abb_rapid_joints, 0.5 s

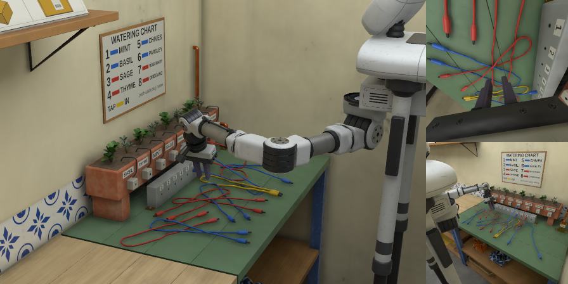R joints -68 89 87 95 -108 -85 65, 738 113 114, -2 -35 -94, 100 -3 -1, 21. Torso joints 608. Base. Camera -127 1947 928, 39 -86 -33, -91 -41 1
MoveAbsJ [-68.2,89.2,87.2,95.2,-108.1,-84.9,64.9], vmax, fine, tool0;
g_MoveTo 21.4;
Set_torso [608.4];
Set_base [0.0,0.0,0.0];

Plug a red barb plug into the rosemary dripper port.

MoveAbsJ [-71.9,85.0,90.9,88.6,-105.1,-92.4,96.5], vmax, fine, tool0;
Set_base [0.2,0.0,0.0];
